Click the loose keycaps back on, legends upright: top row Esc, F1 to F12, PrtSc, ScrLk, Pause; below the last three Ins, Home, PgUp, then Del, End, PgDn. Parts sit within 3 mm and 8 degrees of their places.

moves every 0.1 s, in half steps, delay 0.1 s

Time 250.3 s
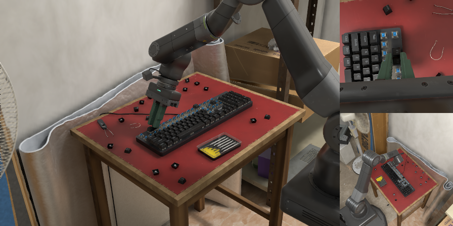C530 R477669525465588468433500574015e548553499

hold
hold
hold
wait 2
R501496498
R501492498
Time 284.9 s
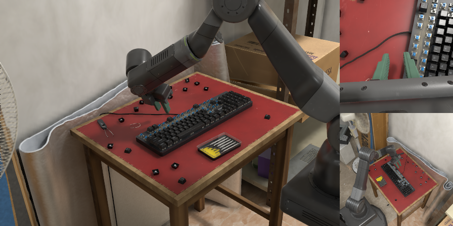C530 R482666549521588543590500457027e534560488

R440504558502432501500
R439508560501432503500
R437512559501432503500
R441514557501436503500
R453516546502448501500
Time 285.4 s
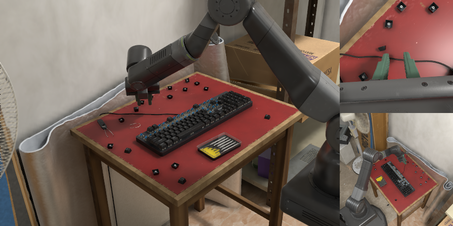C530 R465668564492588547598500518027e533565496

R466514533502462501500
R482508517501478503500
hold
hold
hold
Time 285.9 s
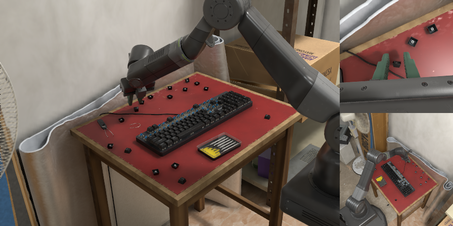C530 R458671570480588544591500541027e532568500

R506508492503514499500
R509518482506524502500
R509520479506526502500
R507512486505522503500
R503506492503512502500
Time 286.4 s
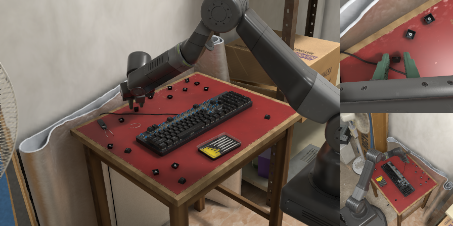C530 R460674567487586550597500526027e529570497

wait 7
R503498499500500500488
hold
hold
hold
hold
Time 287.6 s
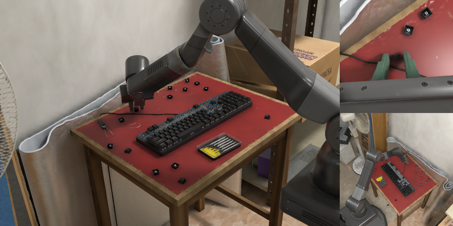C530 R460675567488585551597500523024e529570497

hold
hold
hold
R505488496492504497500
R508478491483506496500
R516474484466510494500
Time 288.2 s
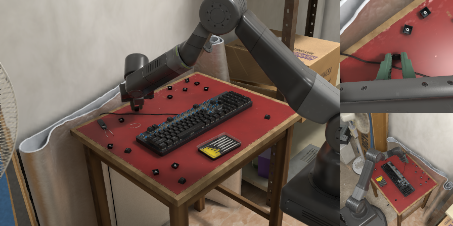C530 R460673566490588546598500521017e529569497

R522476474448514492500
R522482467438516492500
R524490463435518493500
R524496463432518493500
R525498466433516496500
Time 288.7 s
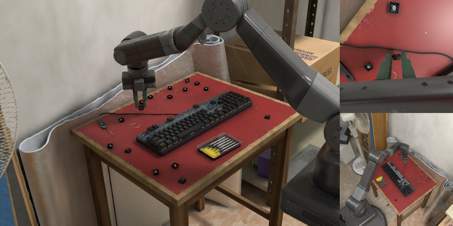C530 R466669559499600501600500507017e531570503

R525504466433516499500
R528510466435518500500
R525518469437518501500
R522522474445516504500
R517522482462510503500
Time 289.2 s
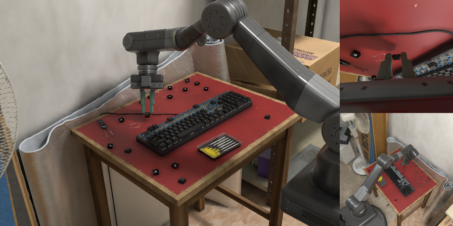C530 R472673549494582443600500490017e533583521

R509518489482506502500
R503510495493502500500
hold
hold
hold
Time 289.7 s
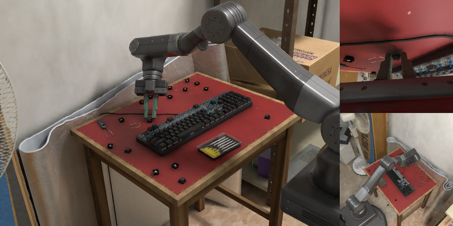C530 R473675548492576436599500488017e533586524

R501498498502500501510
hold
R503498499500500500500
hold
hold
R501498498
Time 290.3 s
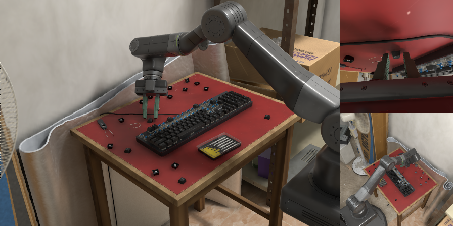C530 R473675548492576436599500488027e533586524

hold
hold
hold
R501490498503504499500
R503482499508512498500
R503482499517528497500
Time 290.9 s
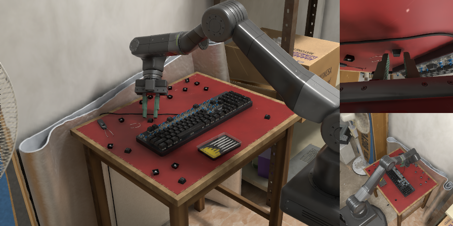C530 R473674548490578438599500484027e534583523

R503490499526542493500
R504494498531552489500
R506498499532556485500
R506500499529556481500
R506500499529556478500
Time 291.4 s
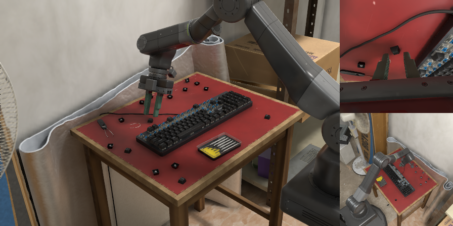C530 R474673548478592469581499441027e540566511

R504498498527556474500
R504498498523556472500
R504500501520556470500
R506500499518556469500
R506502499515556467500
